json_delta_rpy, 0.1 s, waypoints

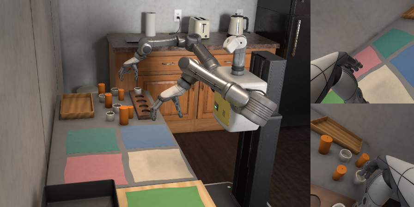R 535 -570 123, -1 1 -100, 98 -20 -1, 72, tips 11 7 134, 26 95 136, 6 95 135, -11 44 71. L 493 259 224, 0 0 -100, -100 0 0, 104, tips 9 10 133, 25 -112 135, 7 -113 135, -11 -113 131. Base. Camera 862 1627 853, -21 -90 -38, -98 22 3

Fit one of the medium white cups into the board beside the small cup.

{"right": {"position": {"x": 51.0, "y": -18.9, "z": -0.1}, "rotation": {"roll": -0.1, "pitch": -0.5, "yaw": -4.5}, "thumb": {"thumb_x": 0.1, "thumb_y": 0.3, "thumb_z": 0.0}, "index": {"index_x": -0.3, "index_y": -0.7, "index_z": 0.0}, "middle": {"middle_x": 0.0, "middle_y": -0.5, "middle_z": 0.0}, "ring": {"ring_x": 0.0, "ring_y": 0.1, "ring_z": -0.8}}, "left": {"position": {"x": -0.2, "y": 0.1, "z": 0.1}, "rotation": {"roll": 0.0, "pitch": 0.1, "yaw": 0.0}}, "base": {"forward": 0.3, "left": 0.1, "turn_left": 0.0}}
